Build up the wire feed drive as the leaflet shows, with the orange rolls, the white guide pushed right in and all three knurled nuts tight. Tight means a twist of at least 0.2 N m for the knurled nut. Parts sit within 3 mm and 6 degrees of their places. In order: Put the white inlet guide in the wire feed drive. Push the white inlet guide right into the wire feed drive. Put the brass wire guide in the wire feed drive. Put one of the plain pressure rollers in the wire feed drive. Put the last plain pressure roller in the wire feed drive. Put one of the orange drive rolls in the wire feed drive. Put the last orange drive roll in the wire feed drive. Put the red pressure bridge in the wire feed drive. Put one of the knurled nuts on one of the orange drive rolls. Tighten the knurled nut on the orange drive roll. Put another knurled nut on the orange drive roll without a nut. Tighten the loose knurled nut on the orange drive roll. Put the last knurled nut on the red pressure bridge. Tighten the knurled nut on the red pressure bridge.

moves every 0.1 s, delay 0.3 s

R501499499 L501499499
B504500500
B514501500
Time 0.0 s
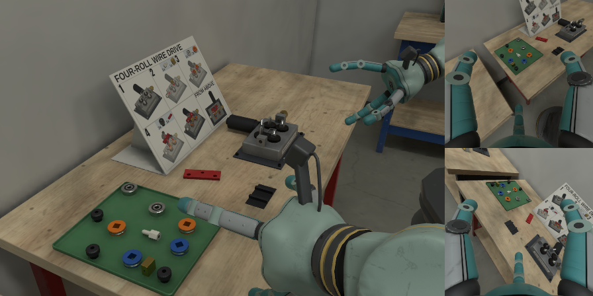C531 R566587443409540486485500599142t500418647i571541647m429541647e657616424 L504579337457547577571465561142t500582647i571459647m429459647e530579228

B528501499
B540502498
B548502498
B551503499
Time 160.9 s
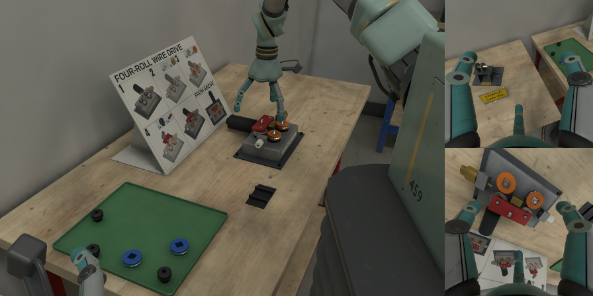C531 R527621511500600500454500411140t500422648i567539648m433539648e536513462 L452579302434547558546465582142t500582647i571459647m429459647e516574206

R500498500501500502500
R499498500502501503500
R497497502502502505500
R495496502503503507500
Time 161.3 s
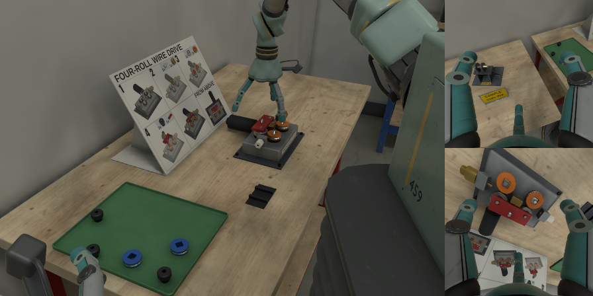C531 R527621511500600500454500411142t500418647i570541646m428541647e536513462 L452579302434547558546465582142t500582647i571459647m429459647e516574206

R494495504504504509500
R492494505505505512500
R491493506506506513500
R489492507506508515500
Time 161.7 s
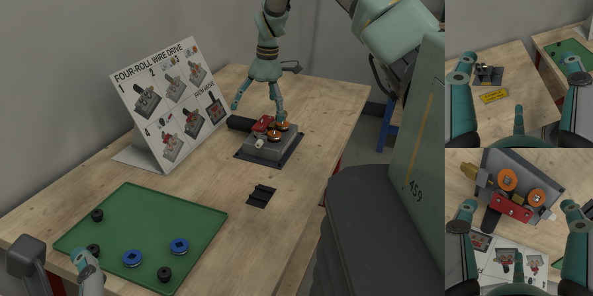C531 R526621512496600502453500412142t500418647i571541646m428541647e538512462 L452579302434547558546465582142t500582647i571459647m429459647e516574206

R488492507506509516500e525494506
R488492507506511517500
R488491507507512517500
R488491506507514517500
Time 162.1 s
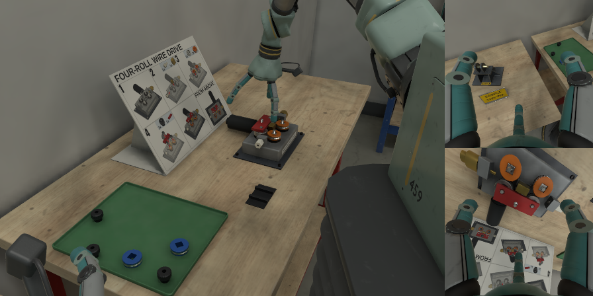C531 R523620514484598508448498415142t500418647i571541646m428541647e545509464 L452579302434547558546465581142t500582647i571459647m429459647e516574206

R488492504506515517500
R489493502505516517500
R489494499504517516500
R489495495503517515500
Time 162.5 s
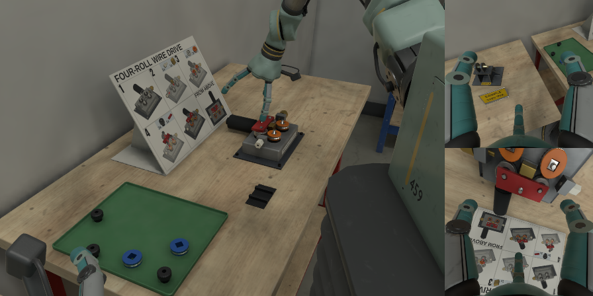C531 R518617517468593517439494421142t500418647i571541646m428541647e555507466 L452579302434547558546465581142t500582647i571459647m429459647e516574206

R489497491501517513500
R488499486499517511500e535518508
R488500482498516510500
R487501476496515508500e532526509
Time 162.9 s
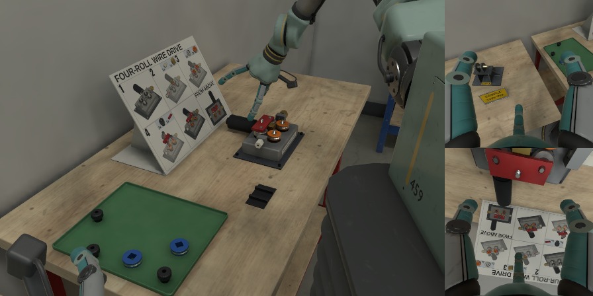C531 R514616518457586528428486432142t500418647i571541646m428541647e568509469 L453579302434547558546465581142t500582647i571459647m429459647e516574206

R486501471495514506500e528526508
R485500466493512505500e523528508
R483500462492509503500e519530508
R483498458492507502500e516530507
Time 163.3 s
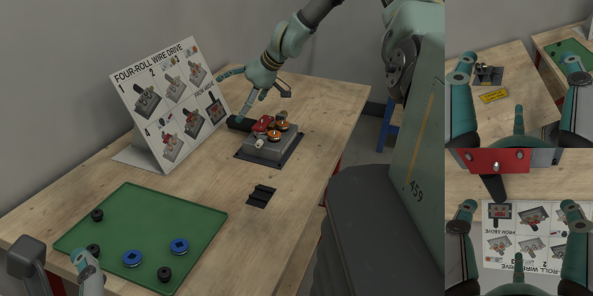C531 R510616514453581535419477446142t500418647i571541646m428541647e579515471 L452579302434547558546465581142t500582647i571459647m429459647e516574206

R482496455491504500500e511531507
R483494453492502499500e508530506
R483491453492500498500e505529506
R484489453493498498500e500526505
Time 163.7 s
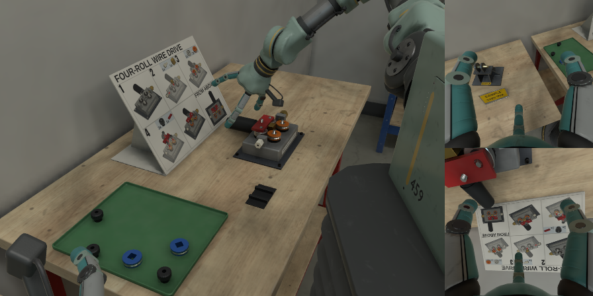C531 R505616504454582534415469458142t500418647i571541646m428541647e586523473 L452579302434547558546465581142t500582647i571459647m429459647e516574206

R485487454494496498500e499526505
R487485456495494498500e496523504
R489484458495493497500e495521504
R491484462496493497500e492517503
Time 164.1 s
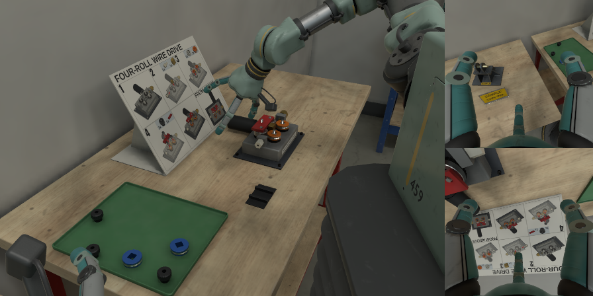C531 R499615490455585528414467462142t500418647i571541646m428541647e589532475 L452579302434547558546465582142t500582647i571459647m429459647e516574206

R493484466497493497500e492516503
R494485470498493498500e493515503
R496485474499493498500
R497487478500494499500
